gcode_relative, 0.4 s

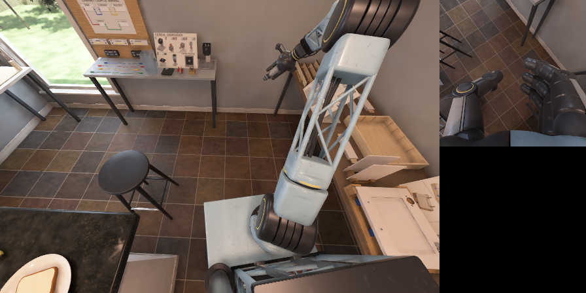R 859 -226 376, 44 37 -82, 65 -76 1, 38, tips 0 -32 176, 30 29 178, 0 29 178, -30 29 178. Base. Head -8 56. Camera 10 195 922, 56 -8 -83, -13 -99 0

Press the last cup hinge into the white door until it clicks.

G91 G1 X0.0 Y-0.5 Z0.0 A-0.1 B0.0 C-0.5 S37.8
M100 (base) 93.5 -5.7 -7.2
